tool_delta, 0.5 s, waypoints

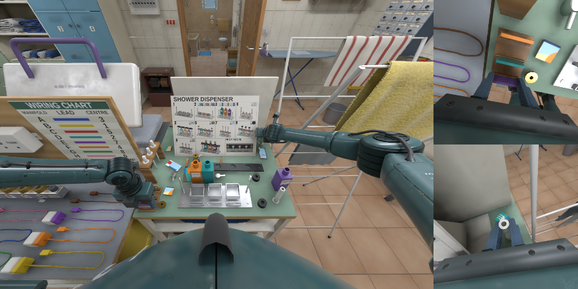R 252 493 604, 10 64 76, 99 0 -14, 17. L -268 534 235, -1 100 -1, 100 1 1, 49. Base. Head 0 44. Camera 569, 0 69 72, 100 0 0

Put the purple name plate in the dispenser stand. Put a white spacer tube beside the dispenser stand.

R500500500500500500495 L501514474500500500497 B500500500
